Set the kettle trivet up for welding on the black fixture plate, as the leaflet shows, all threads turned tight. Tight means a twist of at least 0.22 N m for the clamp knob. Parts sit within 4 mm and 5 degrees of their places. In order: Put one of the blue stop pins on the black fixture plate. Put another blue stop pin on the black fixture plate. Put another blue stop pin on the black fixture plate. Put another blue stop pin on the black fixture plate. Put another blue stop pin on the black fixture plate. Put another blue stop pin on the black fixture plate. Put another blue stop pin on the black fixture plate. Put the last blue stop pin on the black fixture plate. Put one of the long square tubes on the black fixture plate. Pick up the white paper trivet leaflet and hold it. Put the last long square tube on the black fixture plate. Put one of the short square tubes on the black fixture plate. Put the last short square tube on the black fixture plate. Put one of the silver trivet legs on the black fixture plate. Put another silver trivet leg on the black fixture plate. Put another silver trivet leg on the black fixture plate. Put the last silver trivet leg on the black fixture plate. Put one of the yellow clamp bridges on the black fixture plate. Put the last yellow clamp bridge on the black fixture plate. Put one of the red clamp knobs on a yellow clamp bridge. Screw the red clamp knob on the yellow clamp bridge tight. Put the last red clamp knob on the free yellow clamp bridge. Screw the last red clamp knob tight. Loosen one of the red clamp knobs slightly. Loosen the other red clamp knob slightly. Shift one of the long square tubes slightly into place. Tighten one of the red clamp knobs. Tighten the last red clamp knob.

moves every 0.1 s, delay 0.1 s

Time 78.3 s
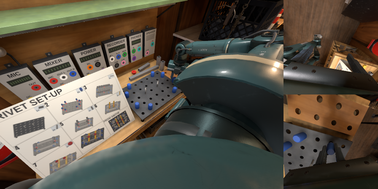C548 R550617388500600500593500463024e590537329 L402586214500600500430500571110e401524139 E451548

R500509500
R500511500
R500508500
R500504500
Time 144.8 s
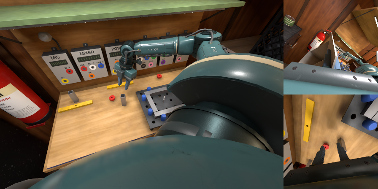C548 R465608365475597493576515437038e550545353 L360533178495500600587451504003e434509123 E451548

R451501496495512504500
R452501496495512504500
R452500496495512504500
R453500497495511504500
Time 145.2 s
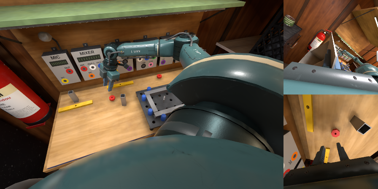C548 R446609363469595490564513424038e537548355 L360533178495500600587451504003e434509123 E451548

R455500497495511504500
R457500496495511504500
R458500496495510503500
R460500497495509503500
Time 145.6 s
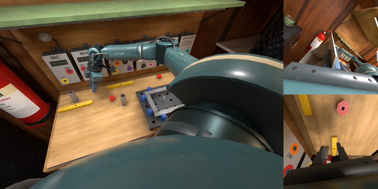C548 R426609361462592488549509413038e521551353 L360533178495500600587451504003e434509123 E451548

R463500497495509503500
R467501497495508503500
R471500498496507503500
R476500498497506502500
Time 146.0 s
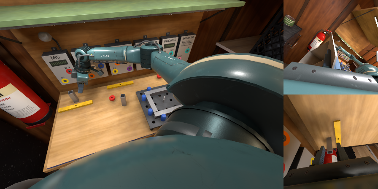C548 R409609359457589486537503407038e506553349 L360533178495500600587451504003e434509123 E451548

R480500498497505501500
R487500499498503501500
hold
hold
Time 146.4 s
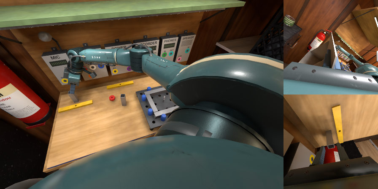C548 R401609358454588485530499405038e498553345 L360533178495500600587451504003e434509123 E451548

hold
R500500500
hold
hold
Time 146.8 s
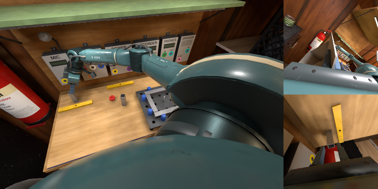C548 R400609359454588485530500405038e498553345 L360533178495500600587451504003e434509123 E451548

hold
R499501500
R498502500
R497505499
R496509498
